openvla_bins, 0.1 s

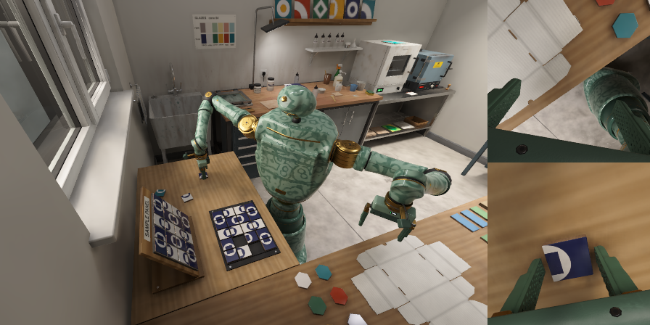R -243 68 1303, -2 81 59, -32 -56 76, 61. L 469 230 748, -2 81 59, -86 -31 40, 110. Base. Camera 847, 2 -81 -59

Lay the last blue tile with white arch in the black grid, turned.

128 128 128 128 128 128 48 128 128 128 128 128 128 255 128 128 128
